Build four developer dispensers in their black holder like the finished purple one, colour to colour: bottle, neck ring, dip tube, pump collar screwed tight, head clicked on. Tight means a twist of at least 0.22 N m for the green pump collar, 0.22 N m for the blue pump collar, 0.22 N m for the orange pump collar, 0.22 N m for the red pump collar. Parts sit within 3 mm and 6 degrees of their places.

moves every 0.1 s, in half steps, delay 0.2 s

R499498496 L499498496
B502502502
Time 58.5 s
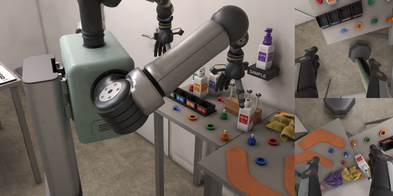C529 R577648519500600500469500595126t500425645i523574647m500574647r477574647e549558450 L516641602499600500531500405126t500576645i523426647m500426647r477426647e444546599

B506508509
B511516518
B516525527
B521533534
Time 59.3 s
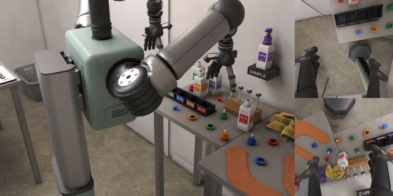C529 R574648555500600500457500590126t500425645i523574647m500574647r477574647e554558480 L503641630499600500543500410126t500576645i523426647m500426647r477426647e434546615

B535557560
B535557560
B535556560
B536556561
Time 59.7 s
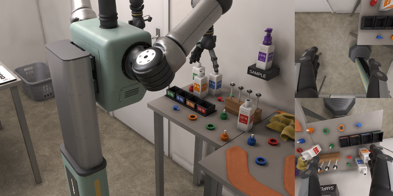C529 R562648605500600500442500581126t500425645i523574647m500574647r477574647e556558525 L479641665499600499558500418126t500576645i523426647m500426647r477426647e414546638

B534553557
B531550553
B528544547
B525538542
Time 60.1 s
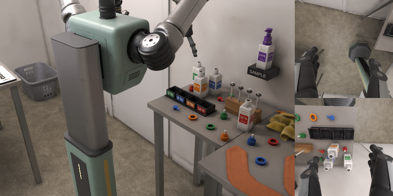C529 R542648652500600499428501570126t500425645i523574647m500574647r477574647e550558573 L449641696500600499571500430126t500576645i523426647m500426647r477426647e389546658

L501494491 B521531535
B516524526
B512517518
B506508509
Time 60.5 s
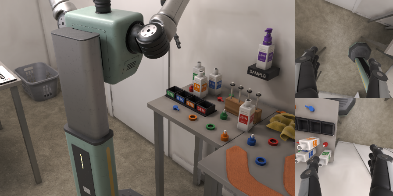C529 R523647680501600499421501561126t500425645i523574647m500574647r477574647e541557605 L425641714500600499579499439126t500576645i523426647m500426647r477426647e370546669

hold
hold
hold
hold
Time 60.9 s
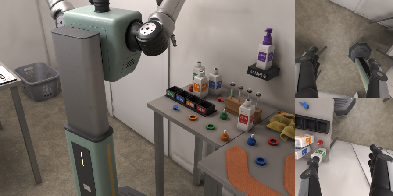C529 R519647686500600500419501559126t500425645i523574647m500574647r477574647e538557613 L421641717500600499581500441126t500576645i523426647m500426647r477426647e365546671

hold
hold
hold
hold
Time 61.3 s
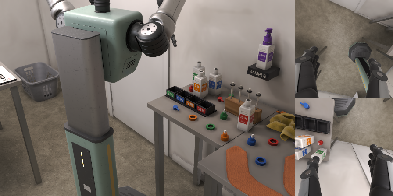C529 R519648686500600500419501559126t500425645i523574647m500574647r477574647e537558614 L421641716500600499581500441126t500576645i523426647m500426647r477426647e365546671

R503498492500498500500 L502496493
R511504485500492500500t500503500i500496500m500496500r500496500
R523510476500482500500t500507500i500493500m500493500r500493500
R547520460500464500500t500510500i500490500m500490500r500490500
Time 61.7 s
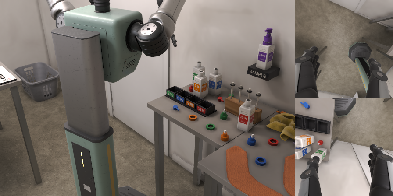C529 R520648685500600499418501558126t500425645i523574647m500574647r477574647e537558614 L421641716500600499581500441126t500576645i523426647m500426647r477426647e365546671

R566530444503450501500t500511500i500490500m500490500r500490500
R579536431503442501500t500509500i500490500m500490500r500490500
R582536428500438500500t500507499i500490499m500490499r500490499e557492448
R582536430500436500500t500506499i500489499m500489499r500489499
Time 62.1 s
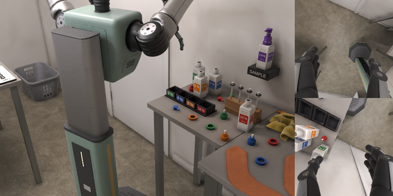C529 R531653676500600500405500531108t500436646i523562647m500562647r477562647e547557607 L421641717500600499581500441126t500576645i523426647m500426647r477426647e365546671

R579536431500438500500t500506500i500489500m500489500r500489500e559514447
R579536431500438500500t500507500i500495500m500495500r500495500e569538446
R581536432500438500500t500508499i500494500m500494500r500494500e569546441
R581536432500438500500t500509500e561544442
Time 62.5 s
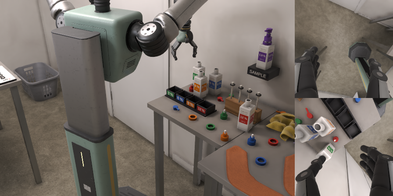C529 R549662661500600500401500484089t500443645i523549646m500549646r477549646e561557594 L421641716500600499581500441126t500576645i523426647m500426647r477426647e365546671

R571534439500444500500t500504500i500499500m500499500r500499500e546536448
R553524454502458499500t500510500i500493500m500493500r500493500e534532459
R532514471499474498500t500499500i500498500m500498500r500498500e522526474
R514504486499488498500t500502500i500499500m500499500r500499500e510516492
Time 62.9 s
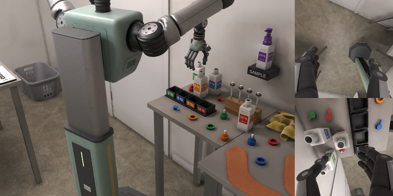C529 R565670647499600500417500444078t500450645i523546646m500546646r477546646e574566581 L421641716500600499581500441126t500576645i523426647m500426647r477426647e365546672

Rt500503500i500499500m500499500r500499500
Rt500503499i500501500m500501500r500501500
hold
hold
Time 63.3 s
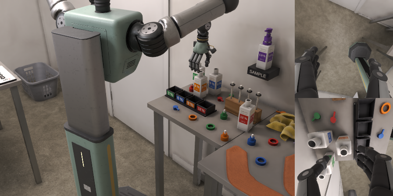C529 R568671645500600500422500437072t500453645i523543646m500543646r477543646e577569577 L421641716500600499581500441126t500576645i523426647m500426647r477426647e365546671

hold
R500498494
Rt500499500
hold
hold
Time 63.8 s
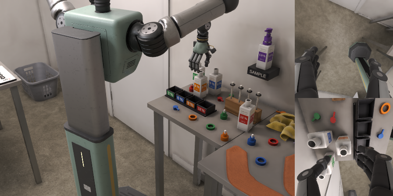C529 R568671645500600500422500437071t500455644i523543646m500543646r477543646e577569577 L421641716500600499581500441126t500576645i523426647m500426647r477426647e365546671

R501508497500498500500
R502520495
R502538495
R504550494
R502556495
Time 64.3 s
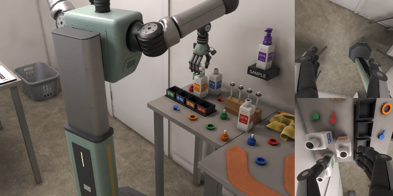C529 R568674644500600500423500436071t500454644i523543646m500543646r477543646e578570577 L421641716500600499581500441126t500576645i523426647m500426647r477426647e365546671

R501548497t500502500i500498500m500498500r500498500
R499534498t500506500i500495500m500495500r500495500
R499520496t500509500i500491500m500491500r500491500
R499510496t500511500i500489500m500489500r500489500
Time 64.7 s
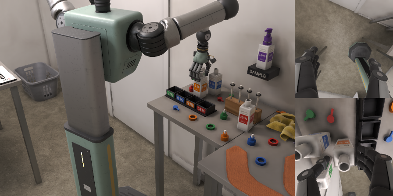C529 R569685644500600500423500436070t500455644i523543646m500543646r477543646e579577579 L421641716500600499581500441126t500576645i523426647m500426647r477426647e365546671

Rt500503500i500499500m500499500r500499500
Rt500510499i500495500m500495500r500495500
Rt500500501i500498500m500498500r500498500
Rt500502500i500499500m500498500r500498500
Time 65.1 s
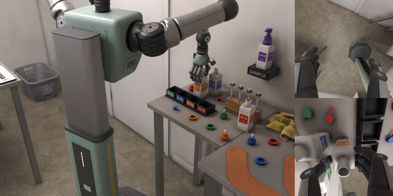C529 R569687644500600500423500436055t500463644i523535646m500535646r477535646e579579580 L421641716500600499581500441126t500576645i523426647m500426647r477426647e365546671

Rt500510498i500495499m500495499r500495499
Rt500520496i500491499m500492499r500492499
R501498497t500522494i500490498m500490498r500490498
R501490497t500522494i500488498m500488498r500488498
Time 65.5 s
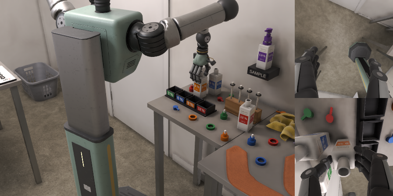C529 R569687644500600500423500436051t500465645i523534646m500534646r477534646e579579580 L421641716500600499581500441126t500576645i523426647m500426647r477426647e365546671

R500480496i500487498m500487498r500487498
R499466496
R499456496
R499460498
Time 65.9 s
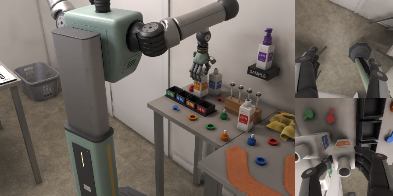C529 R569685644500600500423500436049t500466644i523533646m500533646r477533646e579578579 L421641716500600499581500441126t500576645i523426647m500426647r477426647e365546671

R499472498
R499486498
hold
hold
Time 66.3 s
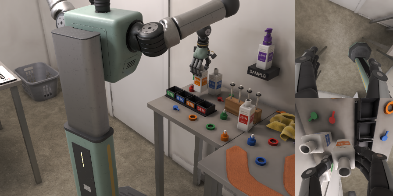C529 R569677644500600500423500436049t500466644i523533647m500533646r477533646e579574577 L421641716500600499581500441126t500576645i523426647m500426647r477426647e365546671

hold
R498494488
R491486478
R485476461
R478468444
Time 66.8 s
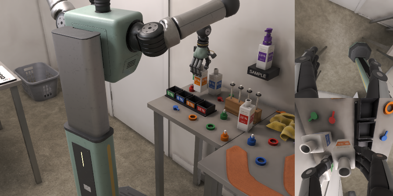C529 R568677643500600500423500436049t500466644i523533647m500533646r477533646e579573577 L421641716500600499581500441126t500576645i523426647m500426647r477426647e365546671

R473470429
R470476422
R471496423498500501500
R476514437
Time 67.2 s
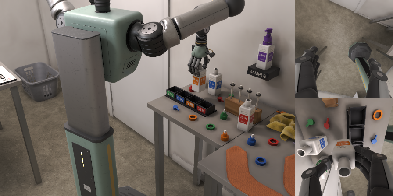C529 R564672633500600500423500436049t500466644i523533647m500533646r477533646e581571566 L421641716500600499581500441126t500576645i523426647m500426647r477426647e365546671

R482516453499502503500
R489510472
R494504485498500501500
hold
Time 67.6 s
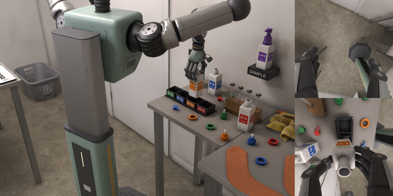C529 R558673619500600500423500437049t500466644i523533647m500533646r477533646e584572556 L421641716500600499581500441126t500576645i523426647m500426647r477426647e365546672

hold
hold
R498508501
R498518501e501504513
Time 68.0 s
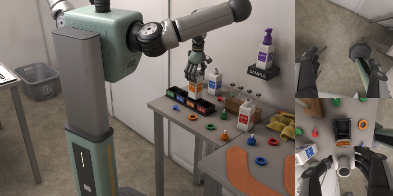C529 R558673617499600499423499437049t500466644i523533647m500533646r477533646e584573555 L421641716500600499581500441126t500576645i523426647m500426647r477426647e365546672

R500526500e501508513
R499530498e502514512
R499536496e504522511
R499538498e504518511
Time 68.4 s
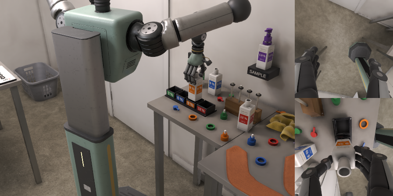C529 R558677618499600499423499437049t500466644i523533647m500533646r477533646e584574557 L421641716500600499581500441126t500576645i523426647m500426647r477426647e365546672

R499530498
R499516498t500516496i500490498m500490498r500490498
Rt500506499i500497500m500497500r500497500
R499502498t500499500i500501500m500501500r500501500
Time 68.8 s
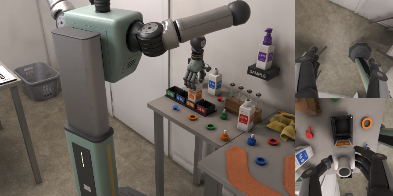C529 R558685618499600499423499437049t500466644i523533647m500533646r477533646e585578559 L421641716500600499581500441126t500576645i523426647m500426647r477426647e365546672

hold
Ri500501500m500501500r500501500
Rt500499500i500501500m500501500r500501500
Rt500497500i500503500m500503500r500503500
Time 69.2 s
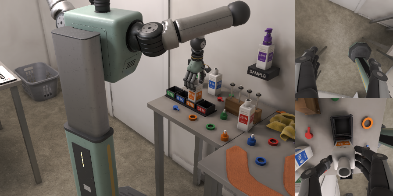C529 R558686618499600499423499437053t500464644i523535647m500535647r477535647e585578560 L421641716500600499581500441126t500576645i523426647m500426647r477426647e365546672

Rt500492500i500507500m500507500r500507500
Rt500492500m500507500r500507500
Rt500494500m500504500r500504500
hold
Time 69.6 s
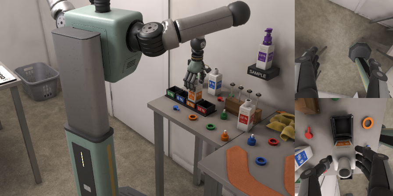C529 R558686618499600499423499437058t500462644i523538647m500538647r477538647e585578560 L421641716500600499581500441126t500576645i523426647m500426647r477426647e365546672

hold
hold
hold
R499484498
R501466497t500499500i500501500m500502500r500502500
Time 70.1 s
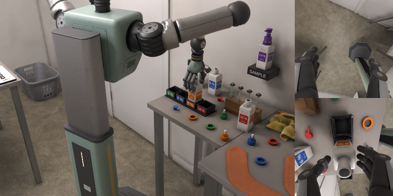C529 R558686618499600499423499437068t500456644i523542647m500542647r477542647e585578560 L421641716500600499581500441126t500576645i523426647m500426647r477426647e365546672

R502440499t500498500i500502500
R508420505m500502500r500502500
R527424526e489460500
R549442550e487468522
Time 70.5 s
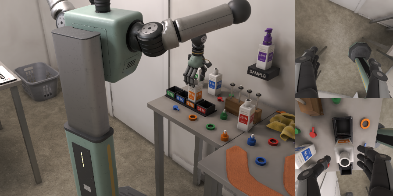C529 R558677618499600499423499437070t500456644i523543647m500543647r477543647e585575557 L421641716500600499581500441126t500576645i523426647m500426647r477426647e365546672

R566470567500500500500e487486544
R573494573e487496554
R573506573
R572510571
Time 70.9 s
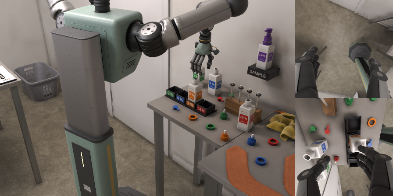C529 R570666630499600499423499437071t500455644i523544647m500543647r477543647e582569561 L421641716500600499581500441126t500576645i523426647m500426647r477426647e365546672

R569512568503500497500
R562512562
R545508545
R529506525
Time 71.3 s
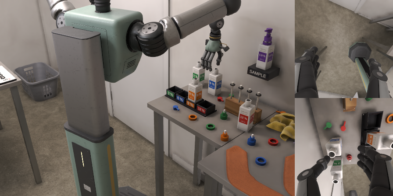C529 R586669646499600500423499437071t500455644i523544647m500543647r477543647e579571574 L421641716500600499581500441126t500576645i523426647m500426647r477426647e365546671

R514502509
hold
hold
hold
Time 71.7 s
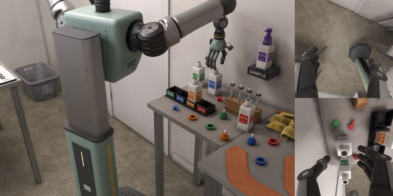C529 R591670651500600500423500437071t500455644i523544647m500543647r477543647e576573582 L421641716500600499581500441126t500576645i523426647m500426647r477426647e365546671

R499508498
R499522498
R499540496
R499552496
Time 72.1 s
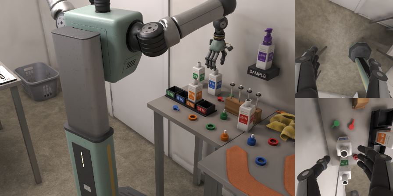C529 R591672651500600500423500437071t500455644i523544647m500543647r477543647e577574582 L421641716500600499581500441126t500576645i523426647m500426647r477426647e365546671

R500554496e504540511
R499550496t500502500i500498500m500498500r500498500e504544511
R499536496t500506500i500495500m500495500r500495500e502532510
R501522497t500509500i500491500m500491500r500491500e499518509
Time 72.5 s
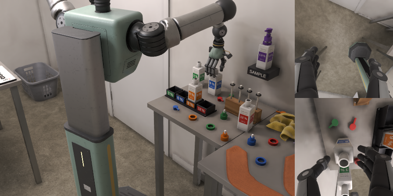C529 R591683651500600500423500437071t500455644i523544647m500543647r477543647e578580583 L421641716500600499581500441126t500576645i523426647m500426647r477426647e365546671

R499508498t500511500i500489500m500489500r500489500e497504508
R499502496t500503500i500499500m500499500r500499500e498504505
Rt500510499i500495499m500495499r500495499e498504505
Rt500499500i500498500m500498500r500498500
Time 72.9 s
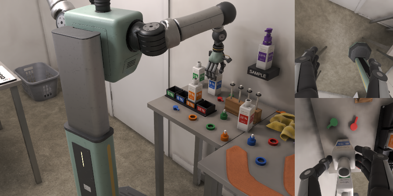C529 R591687651500600500423500437054t500463645i523535647m500535647r477535647e578584584 L421641716500600499581500441126t500576645i523426647m500426647r477426647e365546672

Rt500502500i500498500m500498500r500498500
Rt500510498i500495499m500495499r500495499
Rt500520496i500491499m500491499r500491499
R499496498t500522494i500489498m500489498r500489498
R499490498t500522494i500488498m500488498r500488498
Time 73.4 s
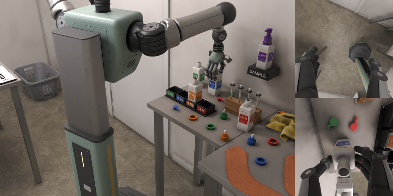C529 R591687651500600500423500437051t500465644i523534646m500534646r477534646e578584584 L421641716500600499581500441126t500576645i523426647m500426647r477426647e365546671

R499480498i500487498m500487498r500487498
R499466496
R499454496
R500460496
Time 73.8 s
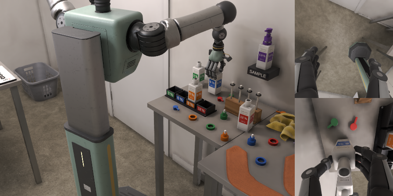C529 R591685651500600500423500437049t500466644i523533646m500533646r477533646e578583584 L421641716500600499581500441126t500576645i523426647m500426647r477426647e365546671

R501472497
hold
R499496498
hold
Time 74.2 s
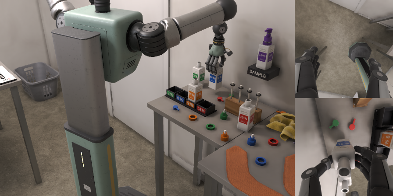C529 R591677651500600500422500437049t500466644i523533647m500533647r477533647e578579582 L421641716500600499581500441126t500576645i523426647m500426647r477426647e365546671

hold
R486492497
R468486495
R441476493
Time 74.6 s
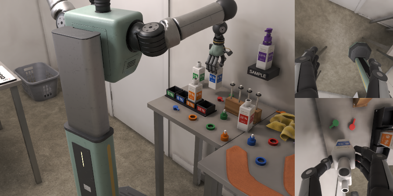C529 R591677651500600500422500437049t500466644i523533647m500533647r477533647e578579582 L421641716500600499581500441126t500576645i523426647m500426647r477426647e365546671

R417468491
R402468484
R399474477499500503500e496478495
R398484462
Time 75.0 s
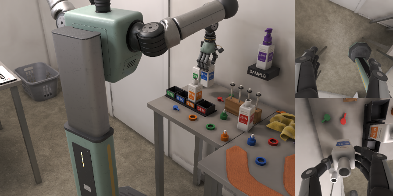C529 R576672650501600501423501437049t500466644i523533647m500533647r477533647e578576580 L421641716500600499581500441126t500576645i523426647m500426647r477426647e365546671

R406496451
R417510440
R431518439
R453518450
